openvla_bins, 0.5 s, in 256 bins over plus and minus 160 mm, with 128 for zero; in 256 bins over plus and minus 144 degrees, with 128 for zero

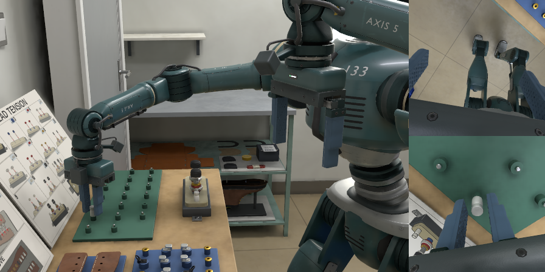R -263 170 1078, 1 96 29, 89 13 -45, 25. L 146 15 681, 1 95 30, -44 -26 86, 110. Base. Camera 518, -1 -96 -30

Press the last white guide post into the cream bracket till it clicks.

128 128 128 128 128 128 16 128 128 128 128 128 128 255 128 128 128
